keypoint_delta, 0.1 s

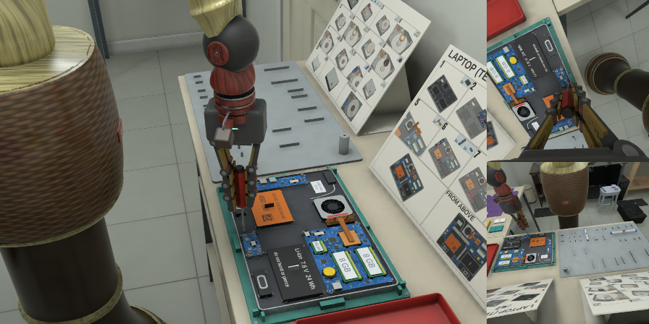R -30 575 743, 1 100 0, -99 1 16, 16. Camera 1539, -3 56 83, 100 5 0

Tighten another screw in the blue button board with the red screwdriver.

R501504501484499502516499497
